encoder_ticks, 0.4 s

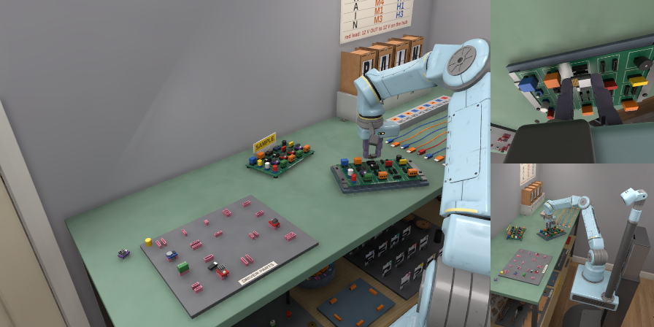R joints 63 47 46 84 -57 76 -1, 522 -349 55, 0 -1 -100, -53 -85 1, 24. Torso joints 437. Base. Camera -110 469 577, 75 -47 -47, -57 -82 -8
2766,2577,2568,3001,1400,2915,2042,24,437,0,0,2048

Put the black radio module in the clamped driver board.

2765,2584,2566,3000,1403,2914,2040,0,437,0,0,2048
